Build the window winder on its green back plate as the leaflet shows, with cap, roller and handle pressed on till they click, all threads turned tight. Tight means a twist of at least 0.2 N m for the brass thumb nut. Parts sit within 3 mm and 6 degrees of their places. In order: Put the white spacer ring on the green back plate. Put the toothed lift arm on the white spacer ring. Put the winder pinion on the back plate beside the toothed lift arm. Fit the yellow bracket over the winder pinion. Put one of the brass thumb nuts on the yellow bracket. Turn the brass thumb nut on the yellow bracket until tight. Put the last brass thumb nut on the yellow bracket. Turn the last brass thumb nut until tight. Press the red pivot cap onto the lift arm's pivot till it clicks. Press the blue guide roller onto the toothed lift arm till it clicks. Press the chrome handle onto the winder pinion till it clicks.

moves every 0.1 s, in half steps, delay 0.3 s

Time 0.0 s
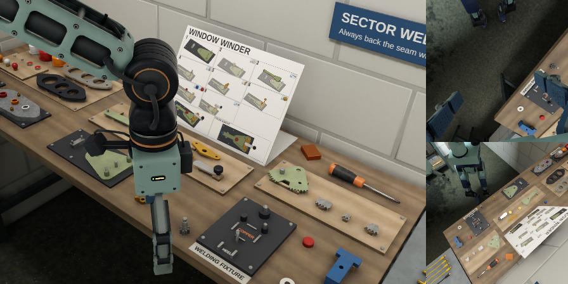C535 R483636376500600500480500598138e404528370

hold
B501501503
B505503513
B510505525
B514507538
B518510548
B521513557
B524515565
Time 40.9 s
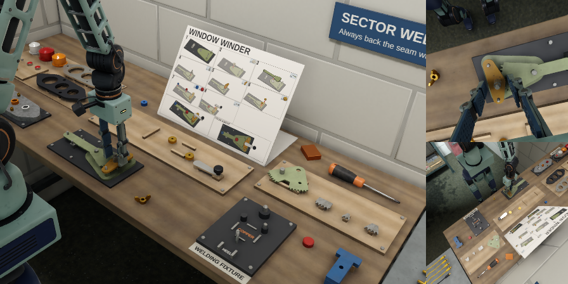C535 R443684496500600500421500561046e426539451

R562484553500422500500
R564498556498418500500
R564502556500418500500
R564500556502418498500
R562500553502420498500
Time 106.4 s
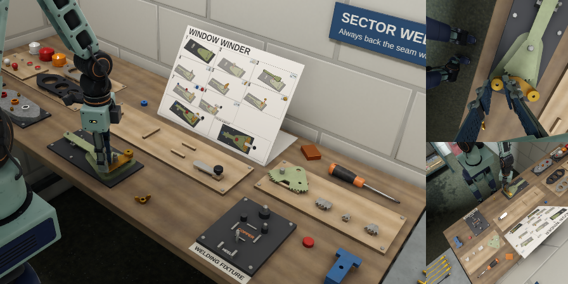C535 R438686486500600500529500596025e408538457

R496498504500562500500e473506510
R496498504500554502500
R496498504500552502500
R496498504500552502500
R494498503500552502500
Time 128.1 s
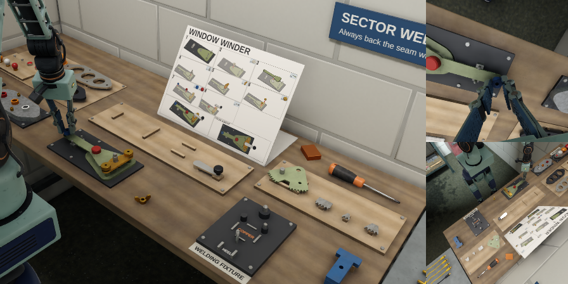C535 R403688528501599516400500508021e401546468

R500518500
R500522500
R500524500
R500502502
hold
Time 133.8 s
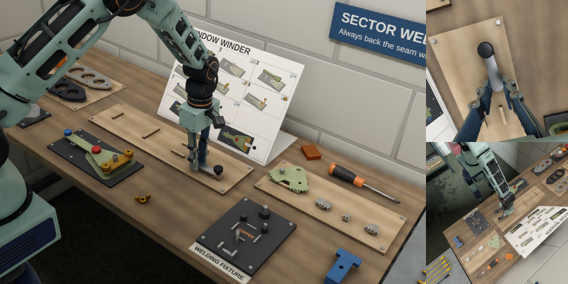C535 R498691498500600499438499422023e459557448

R408452496
R396474495
R394490493
R390498493
R392502495
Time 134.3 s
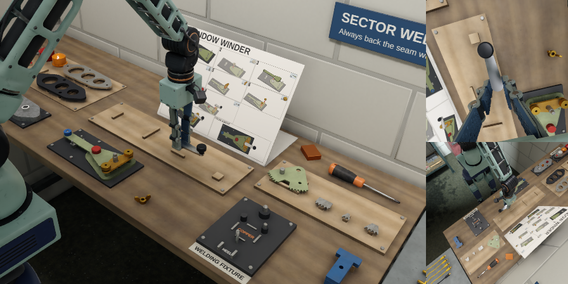C535 R481674498500600500438500422023e444543443

R398506495
R404512494
R428518494
R458524496
R482522498
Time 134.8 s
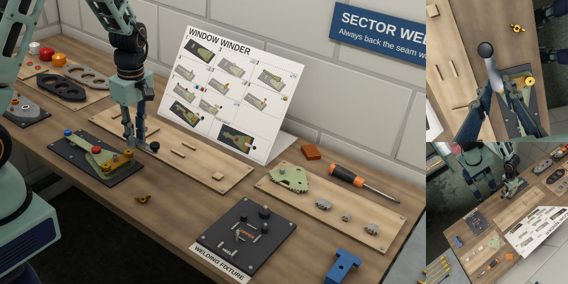C535 R452674496500600500438500422023e431537443

hold
hold
hold
hold
R500500502
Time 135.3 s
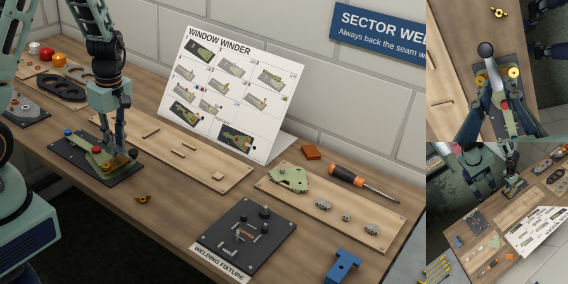C535 R443679495500600499438499422023e430537446

R500504500
R498508498
R498510498502500500500
R498510500
R500510500
R500510500
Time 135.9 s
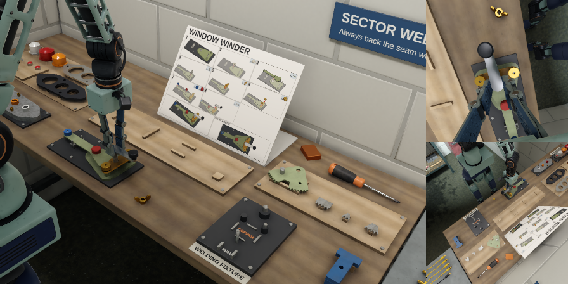C535 R443680495500600500438500422023e431538446

R500510500
R500508500
R500510500
R500514500
R500518500
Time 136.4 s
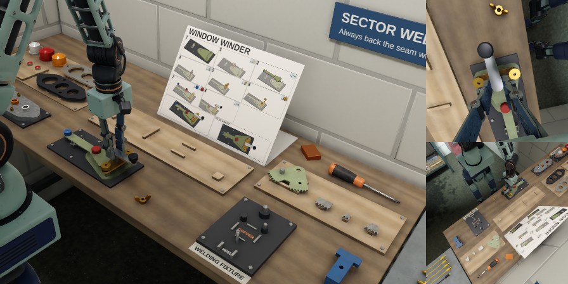C535 R443682495500600500438500422023e432539448

R500522500
R500500502
hold
hold
hold
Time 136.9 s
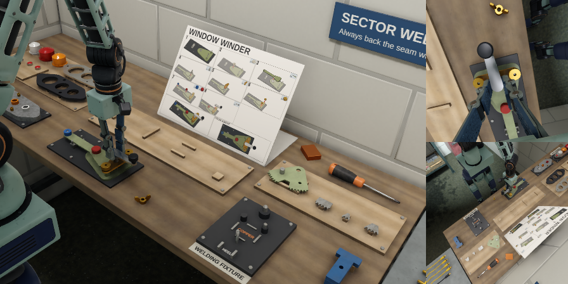C535 R443683495500600500438500422024e432539448

hold
hold
R500500500500500500510
R500500500500500500508
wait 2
R500494498
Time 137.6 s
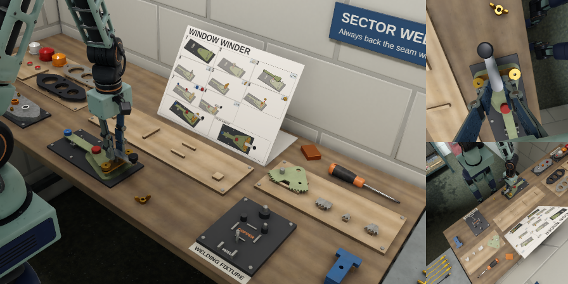C535 R443683495500600500438500422026e432539448

R500476498
R498452500
R498428500
R498414502500500500540
R487410509500500500540
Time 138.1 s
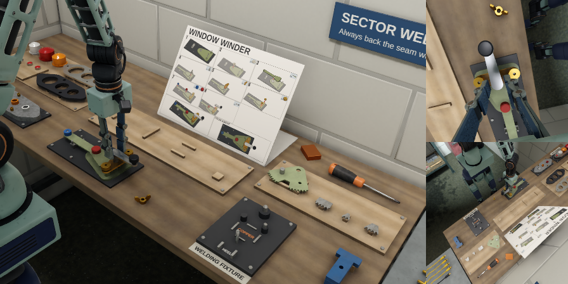C535 R443679495500600500438500422032e430536444

R474418518500500500540
R464440527498500500540
R459462533498500500540
R466484527500500502540
R476496520500500502528
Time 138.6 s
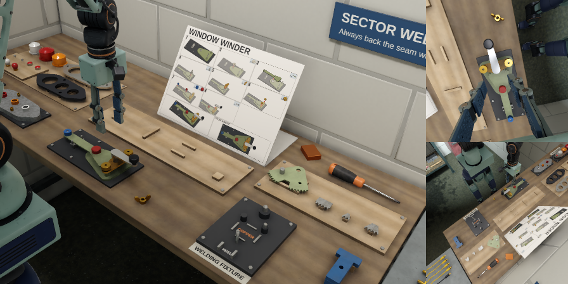C535 R439657498500600501438501422061e419530433

R489500509
hold
hold
R500500500
hold
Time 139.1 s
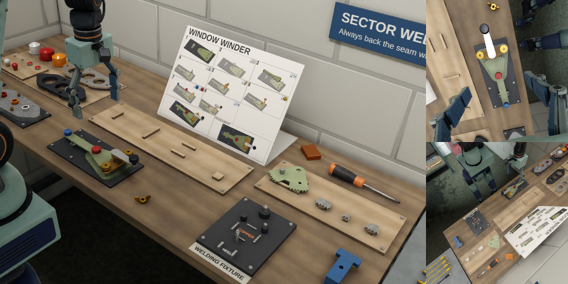C535 R433654503500600500438500422110e418530435

hold
hold
hold
hold
hold
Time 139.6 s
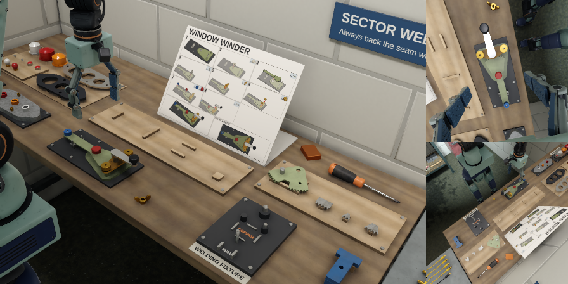C535 R433654503500600500438500422110e418530435

hold
hold
hold
hold
hold
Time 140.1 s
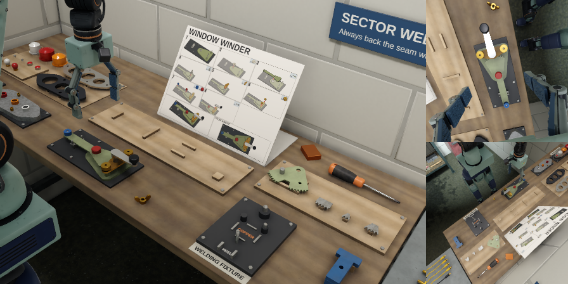C535 R433654503500600500438500422110e418530435

done
